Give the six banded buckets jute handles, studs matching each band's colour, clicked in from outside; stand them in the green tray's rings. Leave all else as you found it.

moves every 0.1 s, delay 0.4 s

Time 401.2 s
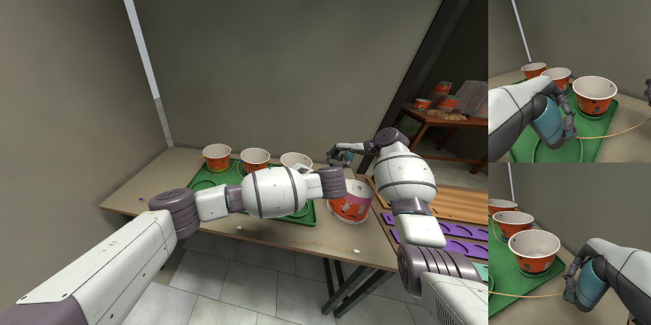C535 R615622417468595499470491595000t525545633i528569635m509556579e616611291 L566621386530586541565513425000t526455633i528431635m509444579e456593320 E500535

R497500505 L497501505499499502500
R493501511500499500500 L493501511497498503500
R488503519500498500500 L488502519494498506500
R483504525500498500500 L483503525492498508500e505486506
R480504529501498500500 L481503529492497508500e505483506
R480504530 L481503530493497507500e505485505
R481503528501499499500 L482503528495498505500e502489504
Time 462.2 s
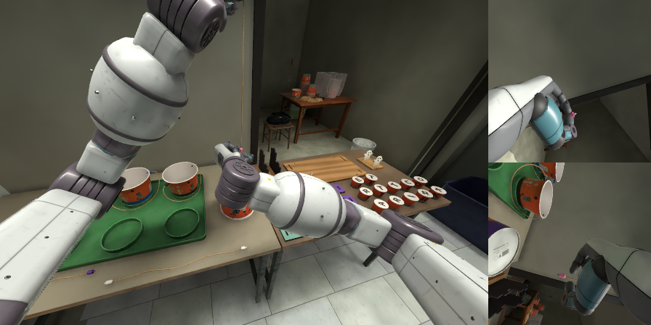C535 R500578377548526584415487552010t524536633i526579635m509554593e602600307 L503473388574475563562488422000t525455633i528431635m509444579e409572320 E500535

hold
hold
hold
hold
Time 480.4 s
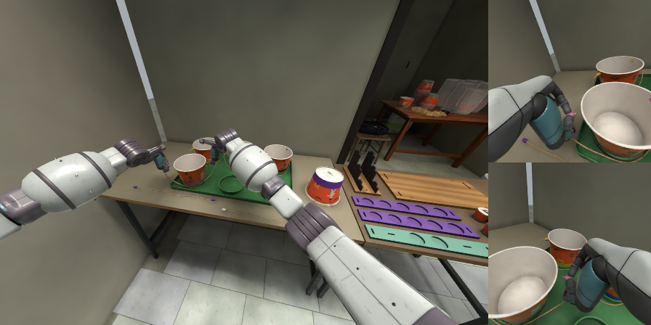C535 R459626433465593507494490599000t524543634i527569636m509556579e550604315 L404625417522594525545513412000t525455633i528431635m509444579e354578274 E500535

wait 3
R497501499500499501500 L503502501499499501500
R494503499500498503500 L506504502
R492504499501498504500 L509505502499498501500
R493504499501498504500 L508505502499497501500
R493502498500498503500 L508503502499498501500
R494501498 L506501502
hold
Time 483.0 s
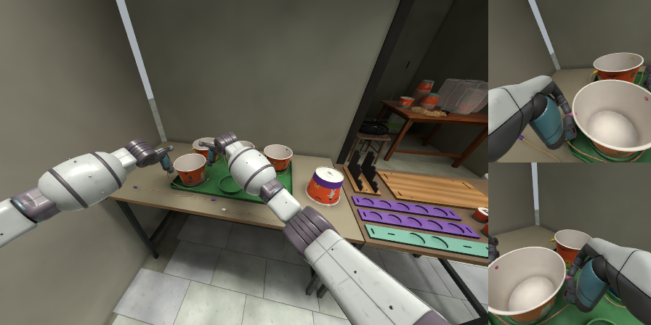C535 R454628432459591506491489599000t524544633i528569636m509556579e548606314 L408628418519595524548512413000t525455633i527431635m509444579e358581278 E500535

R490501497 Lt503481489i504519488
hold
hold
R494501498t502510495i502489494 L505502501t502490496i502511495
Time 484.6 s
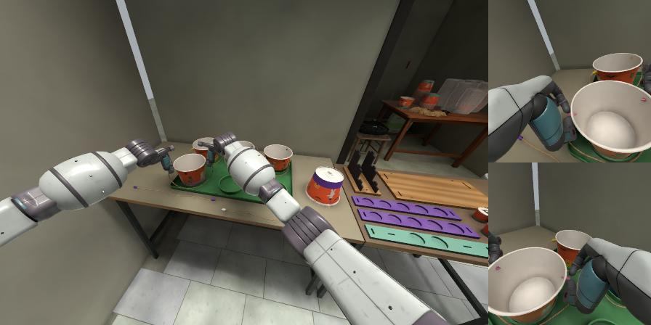C535 R454627432459591506491489599008t523538633i526578635m509555582e548606314 L408627418519595524548512413008t524462633i527422635m509445582e357579277 E500535

R504463494m500500502e505488506 L500463493
R502481497 L500481496m500500501
hold
L500501501
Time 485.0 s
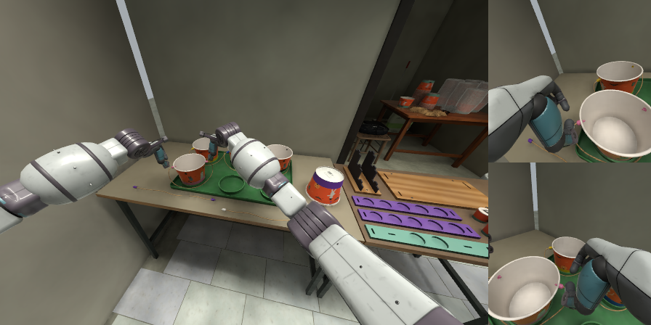C535 R458611431459591507491489599010t524536634i526580635m509554591e553601317 L406611415519595524548512413010t524464633i526420635m509446591e354573276 E500535

hold
hold
hold
L500500499
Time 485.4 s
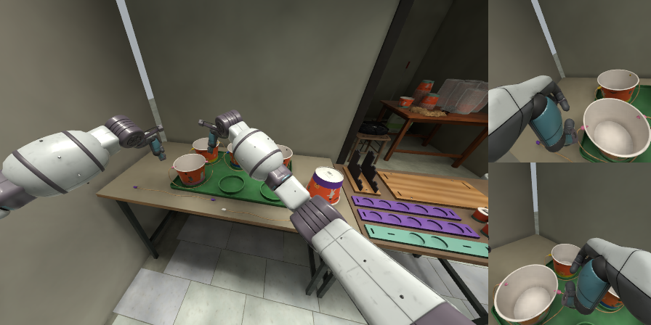C535 R459604429459591506491489599010t524537633i526580635m509554593e553599318 L406604413519595524548512413010t524463633i526420635m509446593e353571276 E500535

hold
hold
L501500500
hold
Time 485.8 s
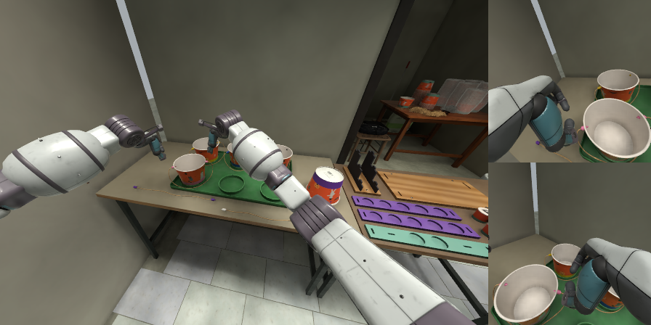C535 R459604430459591506491489599010t524537633i526580635m509554593e553599318 L406604413519595524548512413010t524463633i526420635m509446593e353571276 E500535

hold
Rt500498502i500503502m500500501
Rt500484513i498521507m499506514
Rt500455518i499546507m497534541
Rt496430502i503566497m497573543
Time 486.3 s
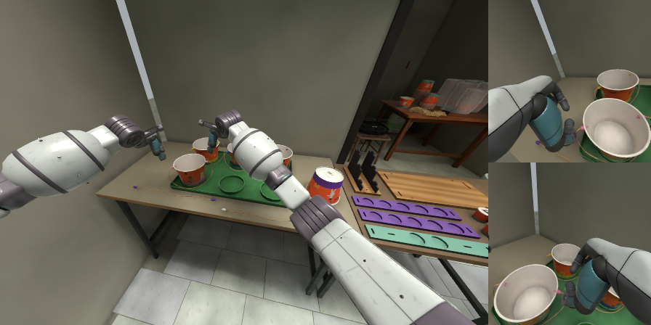C535 R458604430459591506491489599010t524537633i526580635m509554593e553599318 L406604413519595524548512413010t524463633i526420635m509446593e353571276 E500535

Rt494437487i506558489m498594525
Rt497460480i505536487m500575501
Rt501485487
Rt502495494m500515494
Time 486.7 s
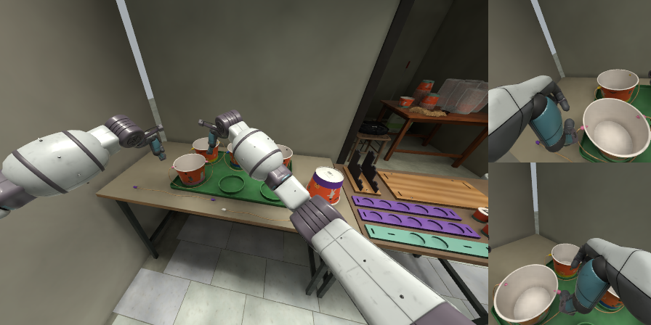C535 R459604430459591506491489599086t523496651i525623643m506583632e553599318 L406604413519595524548512413010t524463633i526420635m509446593e353571276 E500535

Rm500505497
Lt500501501i500498503m500500501
Lt500508510i498488513m499499512
Lt501522519i502470520m498488538
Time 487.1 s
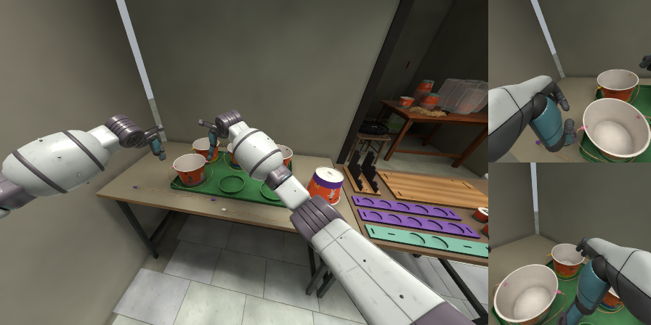C535 R458604430459591506491489599119t521456631i530659631m506658633e553599318 L406604413519595524548512413010t524463633i526420635m509446593e353571276 E500535

Lt502541518i503458515m499454556
Lt498539510i505464506m501428548
Lt498528501i507483500m502444524
Lt496513498i506493499m502467504
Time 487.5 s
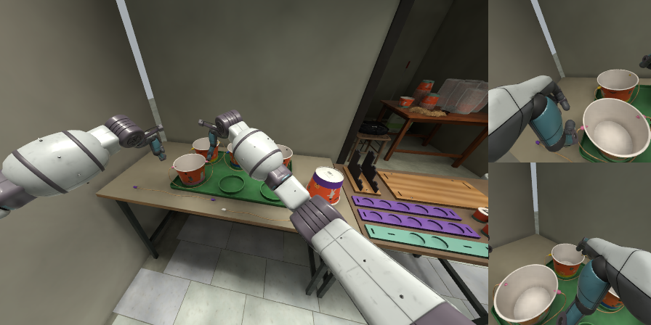C535 R458604430459591506491489599119t521456630i530659631m506660631e553599318 L406604413519595524548512413025t525472643i525407648m508445607e353571276 E500535

Lm501486499
hold
hold
R505494499500498499500t500504503i500497504m500497504 L501495498500500498500t500497501i500505501m500507500
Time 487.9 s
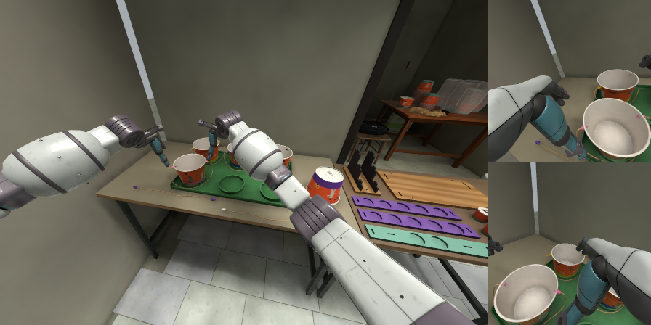C535 R459604430459591506491489599119t521456630i530659631m506660631e553599318 L406604413519595524548512413115t523511653i532373655m509379655e353571276 E500535

R511487498500495498500t500507507i500494507m500493507 L504489495500501495500t500493501i500509501m500512500
R525483495500492497500t500510509i500490509m500490509 L510481490499501490500t500490501i500511500m500513500
R538485492500488496500t500511509i500489510m500489510 L515477485499501487500t500489500i500511499m500511500
R551492490500486496500t500512508i500488509m500489509 L520477480499501485500t500489500i500510500m500510500e490494487
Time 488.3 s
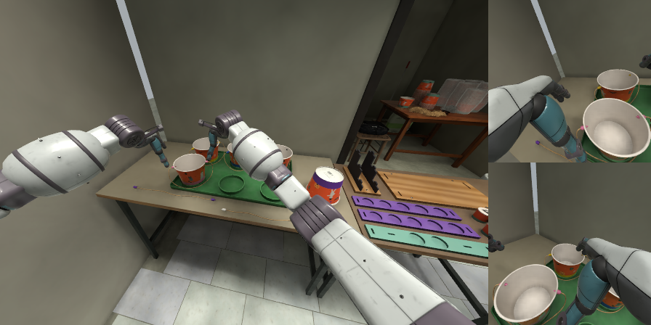C535 R459604429460591506489489599119t521456631i530659631m506660632e554599318 L407603413520595523548511413119t522513652i534372654m509371654e353571275 E500535

R558500488500485495500t500509506m500490508 L525480477499502483500t500489500i500510500m500510500e489495484
R562505487499484495500i500494504m500495504 L528483475499502482500t500489500i500511500m500511500e490497484
R562505487499484495500t500503502i500496503m500496503 L528483474499502482500t500489500i500511500m500511500
R562506487500484494500t500500501i501500500m500499500 L529485474499502482500t500489500i500511500m500511500
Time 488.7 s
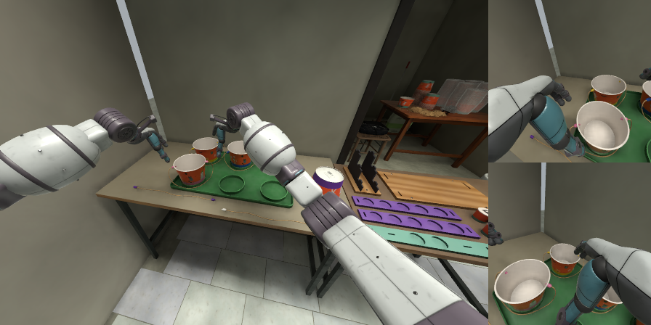C535 R474598426464593501473489596119t521469641i529647643m506648644e566597319 L413594407537590522548502412093t522500653i534386654m509387654e350569272 E500535

R562506487500484494500t500497498i500495502m500495501 L528484474500502482500t500489500i500511500m500511500
R563505487501484495500t500495496i500499500m500499500e542495488 L529485474499502483500t500490500i500511500m500512500
R563506486501484495500t500499499 L529484474499502483500t500491500i500505500m500505500
R563506486501484495500t500505502 L530485474500502482500t500492500i500505500m500505500
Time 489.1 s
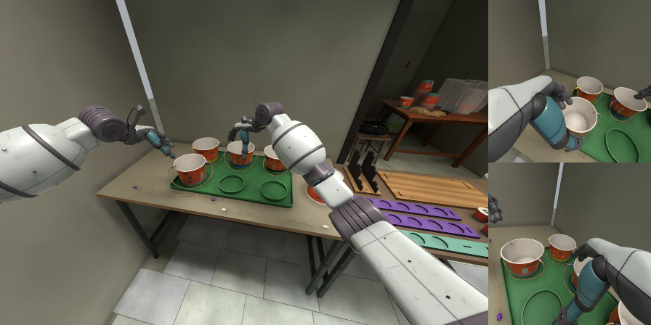C535 R500600420473596495452491587119t521475646i530641647m506641648e585598315 L426586396559578521545490411066t522487653i534399654m509400654e346569265 E500535

R562506486501484495500t500514505i500494502m500497501 L529485474500502482500t500499500i500502500
R562506486501485495500t500500499i500501500m500501500 L529485474500502482500t501489498i499508499m500508498
R563506486502485495500t500499500m500501500 L529486474499502482500t500499500i500501500m500501500
R563506486503484496500t500505502i500497501m500498501 L529486473499502482500t500495500i500502500m500502500e495500487
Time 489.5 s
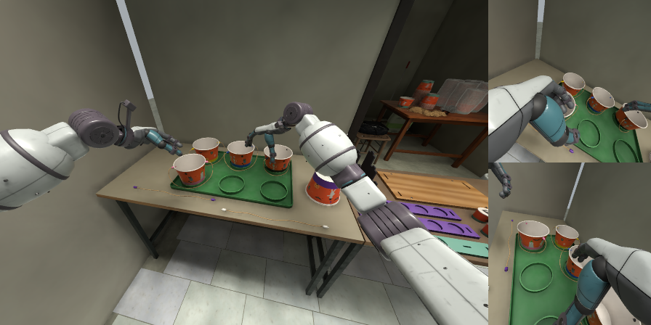C535 R527602415482598493432493573119t521474645i530639647m506640648e601596310 L439579385577561519539479410046t522476653i534409654m509410654e343569258 E500535

R563506486503484496500t500497499i500501500m500501500 L530485473500502483500t499503501i500498501m500497501e495500488
R563506486503485496500t500499499i500499500m500499500 L531485474501502483500e497503490
R563506485503485496500t500495498i500504499m500502499 L530486474500502483500i500499500
R563506485502485496500 L530488475500502483500
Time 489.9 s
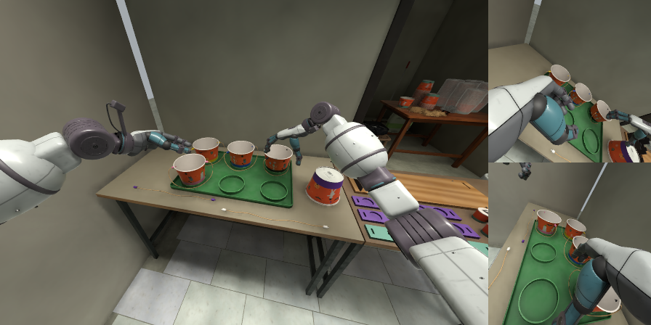C535 R553605409490599494417495556119t521478647i530639648m506640649e615595303 L453572373590539517530470410037t522471653i533413654m509414654e341570252 E500535

R562507486502487496500 L529492475500502485500m500499500
R557509487502491497500 L525500478500501489500
R551512489501495498500 L520508483500501494500
R536512492 L514512489500501497500
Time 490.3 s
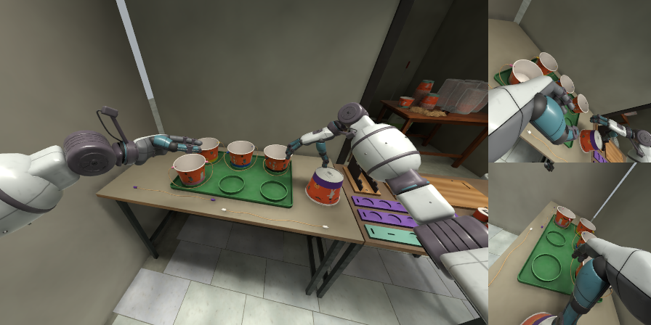C535 R580607403497600498407498536119t521477646i530640648m506640649e626592297 L466565362598516515520465409039t521472653i533412655m509412654e340572249 E500535

R521510496 L508511494
R509507498 L503508497
hold
hold
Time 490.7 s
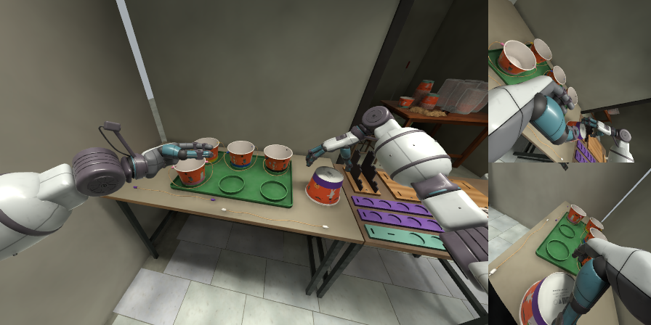C535 R601611399499600501404499527119t521476646i530640648m506640648e633590291 L475566355599506514515463408040t521472653i533412654m509412654e341578248 E500535

hold
hold
hold
L500500501
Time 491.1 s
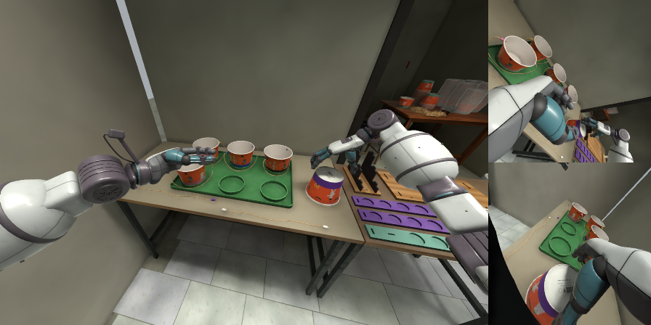C535 R603613398500600500404500527119t521476646i530640648m506640648e635591290 L476568354599505514515463408040t521472653i533412654m509412654e342580247 E500535

L500501502
hold
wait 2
R500503501t500502502i500495503m500497502
R499507502499499500500t500504503i500494504m500496503
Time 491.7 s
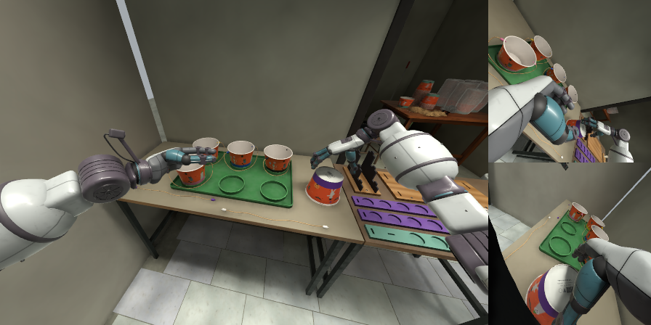C535 R603613398500600500404500527119t521476646i530640648m506640648e635591290 L476569354599505514515463408040t521472653i533412654m509412654e342580248 E500535

R499514502i500494504m500496503
R499519502t500505503i500493504m500495503
R500520501t500505503i500492504m500495503
R500517501i500492503m500495503
R500511500t500506503i500494502m500495502e502502497
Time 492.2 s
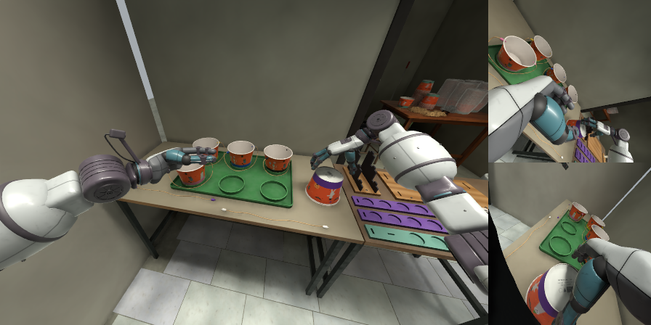C535 R603615398500600500404500527119t521478648i530636650m506637651e633591290 L476569354599505514515463408040t521472653i533412654m509412654e342580248 E500535

R500506500t500507503m500494501
R500503500t500503501i500499500m500494500
Ri501500500 L500500500
R500503500t500503501i500499500m500501500
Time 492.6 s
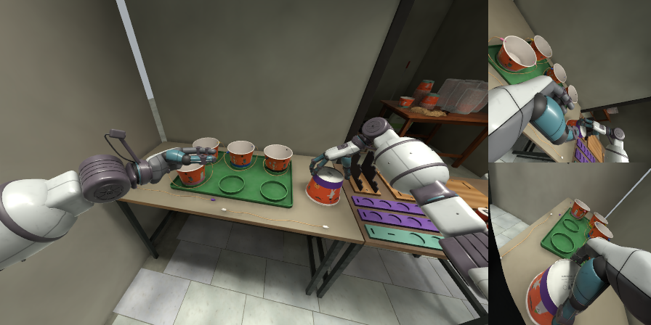C535 R603623399500600499404500527119t521483651i530628654m506632654e633594289 L476568354599505514515463408040t521472653i533412654m509412654e342580248 E500535

Rt500508502i500497501m500499500
Rt500511504i499494502m500498501
Rt500512503i500494502m500496500
Ri500493502
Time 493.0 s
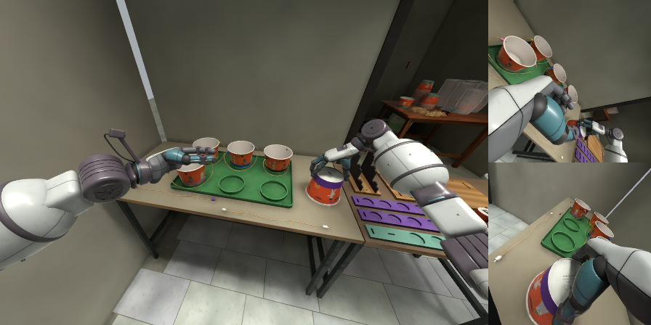C535 R603623399500600500404500527119t521483651i530629654m506627654e633593289 L476568354599505514515463408040t521472653i533412654m509412654e342580248 E500535

hold
R500502500t501513504
R500499500
R500494500
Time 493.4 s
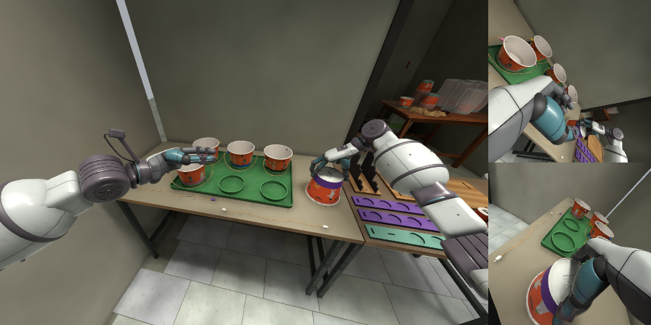C535 R603623399500600500404500527119t521483650i530628654m506627654e633593289 L476568354599505514515463408040t521472653i533412654m509412654e342580248 E500535

R500481500
R500467500
R500453500t500511504i499493502m500492501
R499445500i500495501m500495501
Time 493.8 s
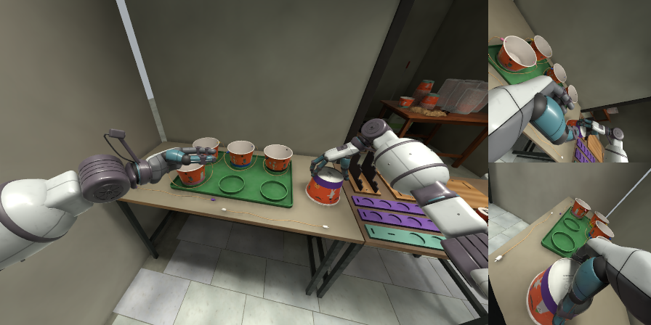C535 R603622399500600499404500526119t522485651i530627654m506628654e633593289 L476568354599505514515463408040t521472653i533412654m509412654e342580248 E500535

R496442500498503499500t500504501
R494455499496505499500t500495498i500503498m500499499
R496478499t500496498i500502498m500496499
R499496500t500497498i500501498
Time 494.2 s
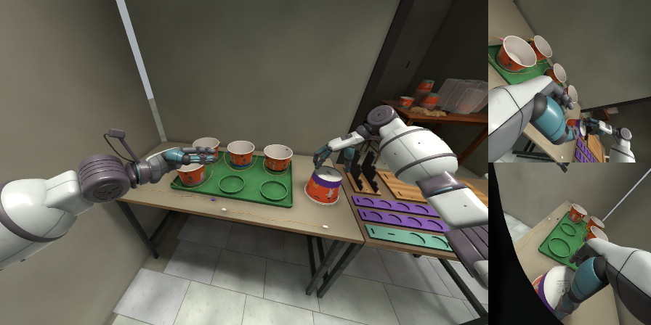C535 R603604399500600500404500527102t522498655i530620656m506621655e634586293 L476568354599505514515463408040t521472653i533412654m509412654e342580248 E500535

Rt499502499i500497499m500495500
Rt499504500i500495500m500495500
Rt500505500i500494500m500495500
Rt500505500i500493500m500495500
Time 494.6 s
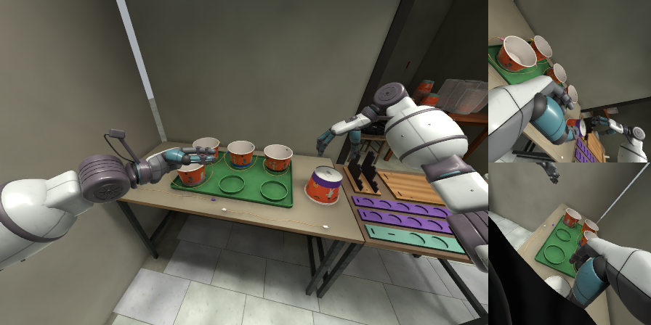C535 R601592398501600496405502531103t522496654i530620655m506618654e634581296 L476568354599505514515463408040t521472653i533412654m509412654e342580248 E500535

Rt500504500i500494500m500495500
Rt500504500i500494500m500495500
Rt500504500i500494500m500495500
Rt500504500i500494500m500495500
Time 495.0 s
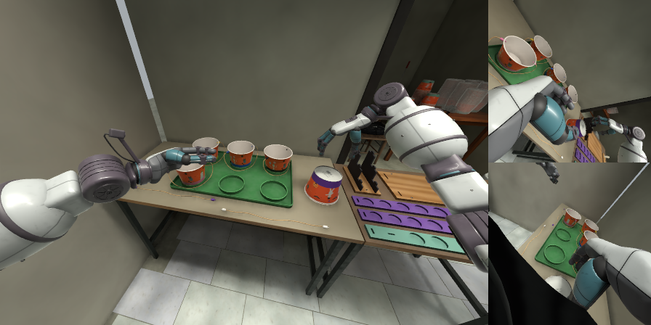C535 R601592398501600496405502531091t522501653i530614654m506612654e633581296 L476568354599505514515463408040t521472653i533412654m509412654e342580248 E500535

Rt500504500i500494500m500495500
Rt500504500i500494500m500495500
Rt500504500i500495500m500495500
Rt500504500i500495500m500495500
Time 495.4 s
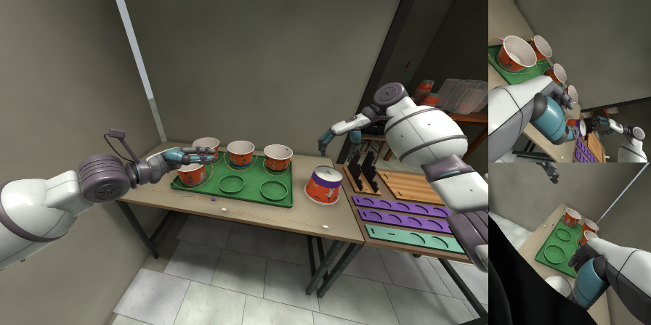C535 R601592398501600496405502531080t522506653i530606654m506606654e633581296 L476568354599505514515463408040t521472653i533412654m509412654e342580248 E500535

Rt500504500i500495500m500495500
Rt500504500i500495500m500495500
Rt500505500i500495500m500495500
Rt500505500i500495500m500495500
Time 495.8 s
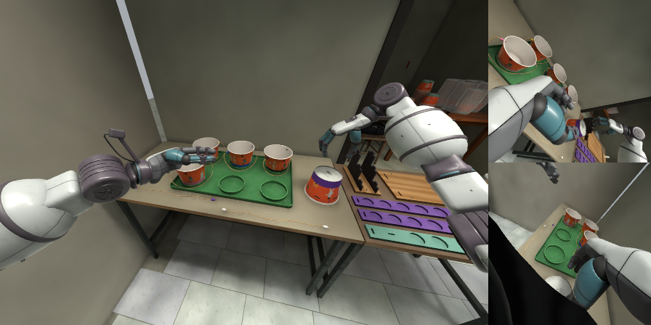C535 R601592398501600496405502531069t522510653i530600654m506600654e633581296 L476568354599505514515463408040t521472653i533412654m509412654e342580248 E500535

Rt500505500i500496500m500495500
Rt500505500i500496500m500495500
Rt500505500i500496500m500495500
Rt500505500i500496500m500495500
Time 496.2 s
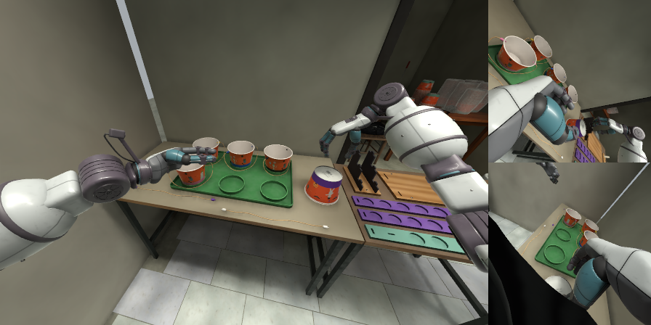C535 R601592398501600496405502531058t522515653i530594654m506594654e633581296 L476568354599505514515463408040t521472653i533412654m509412654e342580248 E500535

Rt500505500i500496500m500496500
Rt500505500i500496500m500496500
Rt500505500i500496500m500496500
Rt500505500i500496500m500496500
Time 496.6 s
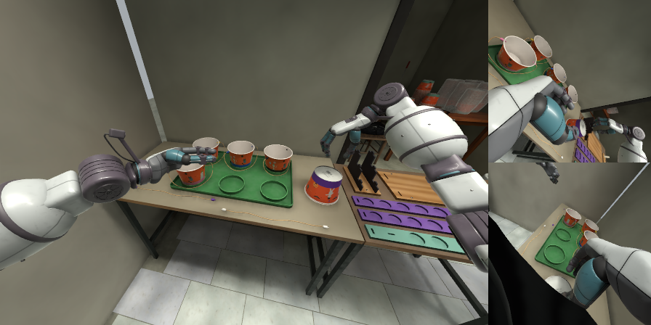C535 R601592398501600496405502531047t522521653i529589654m506588654e633581296 L476568354599505514515463408040t521472653i533412654m509412654e342580248 E500535

Rt500505500i500496500m500496500
Rt500505500i500496500m500496500
Rt500505500i500496500m500496500
Rt500506500i500496500m500496500
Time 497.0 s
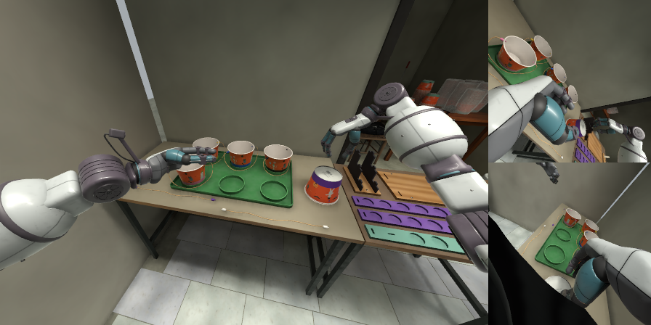C535 R601592398501600496405502531036t522526653i529584654m506583654e633581296 L476568354599505514515463408040t521472653i533412654m509412654e342580248 E500535

Rt500506500i500496500m500496500
Rt499505500i500496500m500495500
Rt499505500i500496500m500495500
Rt500505500i500496500m500495500
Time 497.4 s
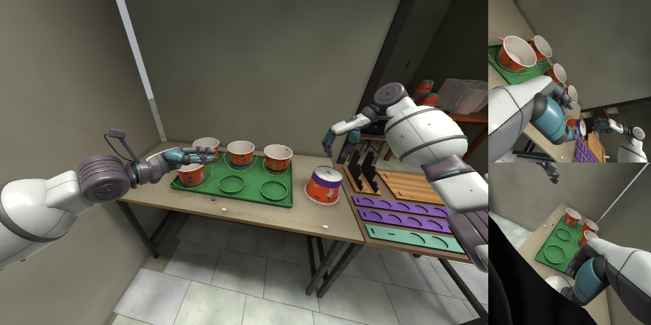C535 R601592398501600496405502531026t522532654i529579654m506578654e633581296 L476568354599505514515463408040t521472653i533412654m509412654e342580248 E500535

Rt500506500i500496500m500495500
Rt500506500i500496500m500495500
Rt500506500i500495500m500495500
Rt500506500i500495500m500495500
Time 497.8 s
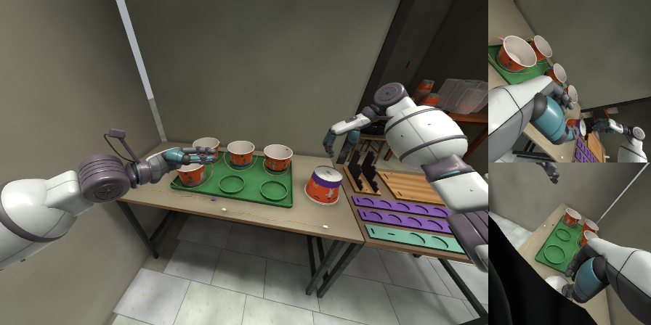C535 R601592398501600496405502531014t521539654i529574654m506572654e633581296 L476568354599505514515463408040t521472653i533412654m509412654e342580248 E500535

R500501500t500499500i500502500m500505500
R500504500t500494500i500507500m500510500
R500508500t500490500i500511500m500514500
R500516500501499500500t500489500i500512500m500513500
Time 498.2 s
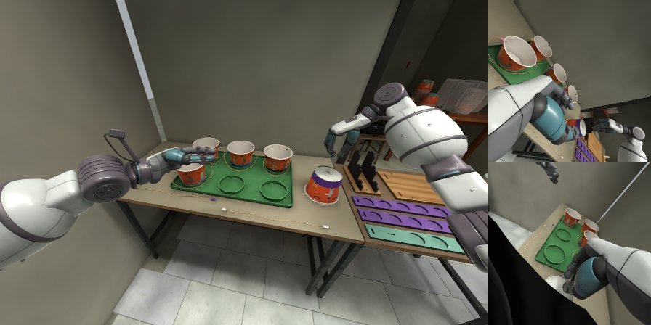C535 R601592398501600496405502531002t522546654i529569655m506566655e633581296 L476568354599505514515463408040t521472653i533412654m509412654e342580248 E500535

R501522501502498500500t500488500i500512500m500512500
R501527501502498501500t500488500i500512500m500511500 L501500500
R501528501501498501500t500488499i500512500m500511500
R500528501501498500500t500488500i500511500m500511500
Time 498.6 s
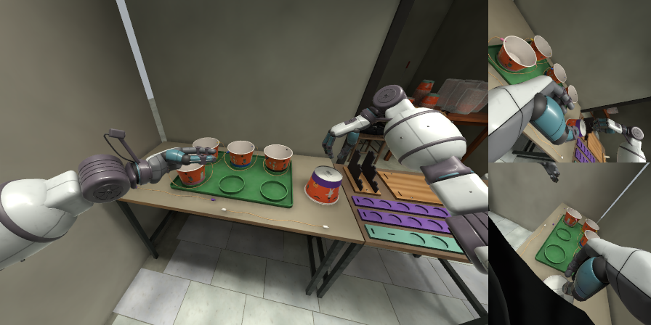C535 R601595398501600497405502530021t521538654i529578654m506579654e633583295 L476568354599505514515463408040t521472653i533412654m509412654e342580248 E500535

R500524501t500488500i500511500m500512500
R500518500501499500500t500488500i500511500m500512500 L500500499
R500511500t500488500i500511500m500511500
R500505500t500488500i500511500m500511500
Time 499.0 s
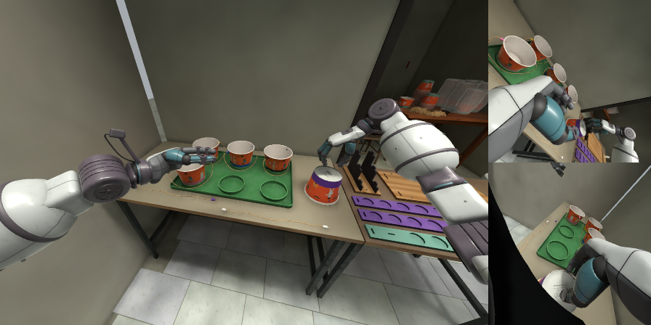C535 R602607399500600499404500527049t521524653i529593654m506593654e633588293 L476568354599505514515463408040t521472653i533412654m509412654e342580248 E500535

Rt500488500i500511500m500511500
Rt500489500i500512500m500511500
Rt500489500i500512500m500511500
Rt500489500i500511500m500511500
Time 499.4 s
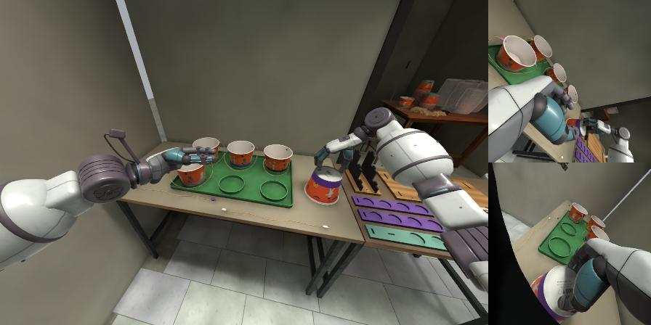C535 R602613399500600500404500526077t521509653i530607655m506607654e633590291 L476568354599505514515463408040t521472653i533412654m509412654e342580248 E500535

Rt500489499i500510499m500512500
Rt500489497i500510498m500512499
Rt500490496i500510496m500511497
Rt500488494i500511494m500511494
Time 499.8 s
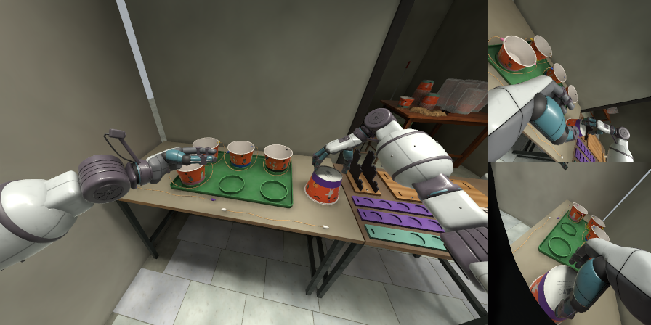C535 R602613399500600500404500526106t521495654i530622655m506621655e633590291 L476568354599505514515463408040t521472653i533412654m509412654e342580248 E500535

Rt500490495i500508495m500509495
hold
Rm500502499
hold
